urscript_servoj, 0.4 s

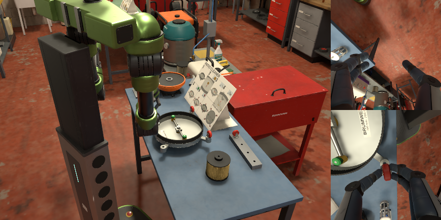R joints -56 10 100 -36 -101 -108, 373 121 144, -7 4 -100, -90 43 8, 13, tips 0 -15 145, 12 14 146, -12 16 147. L joints 54 9 123 -32 -100 -131, 300 610 270, 13 8 -99, -42 91 2, 74, tips 0 46 146, 12 -45 147, -12 -45 146. Torso joints 776. Base. Camera -536 -1009 1099, 56 62 -55, 73 -68 -2
servoj([-0.9775, 0.1718, 1.7393, -0.6215, -1.7624, -1.8824]) # right
rq_move(229) # right
set_thumb([0.000, -0.015, 0.145]) # right
set_index([0.012, 0.014, 0.146]) # right
set_middle([-0.012, 0.016, 0.147]) # right
servoj([0.9465, 0.1491, 2.1436, -0.5524, -1.7438, -2.2838]) # left
rq_move(105) # left
set_thumb([0.000, 0.046, 0.146]) # left
set_index([0.012, -0.045, 0.147]) # left
set_middle([-0.012, -0.045, 0.146]) # left
set_torso([0.776])
set_base([0.000, 0.000, 0.0000])

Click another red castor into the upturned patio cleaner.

servoj([-0.9757, 0.1623, 1.6986, -0.6178, -1.7250, -1.8491]) # right
rq_move(255) # right
set_thumb([0.000, 0.000, 0.139]) # right
set_index([0.012, 0.002, 0.141]) # right
set_middle([-0.012, 0.002, 0.142]) # right
rq_move(104) # left
set_thumb([0.000, 0.046, 0.145]) # left
set_index([0.012, -0.046, 0.147]) # left
set_base([0.000, 0.000, -0.0001])
